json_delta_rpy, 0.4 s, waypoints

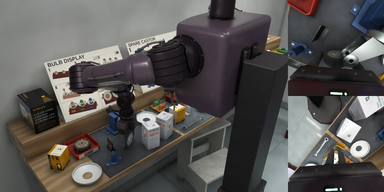R 353 -190 155, 0 -1 -100, 75 66 0, 12. L 424 69 40, 0 0 -100, 34 -94 0, 84. Base. Camera -343 743 810, 62 -63 -47, -72 -69 -1

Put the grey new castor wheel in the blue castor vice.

{"right": {"position": {"x": -0.1, "y": 0.0, "z": 0.1}, "grip": 0.00}, "left": {"position": {"x": 0.2, "y": -0.2, "z": -0.1}, "rotation": {"roll": 0.1, "pitch": 0.1, "yaw": 0.0}, "grip": 0.71}, "base": {"forward": -0.2, "left": 0.0, "turn_left": 0.0}}
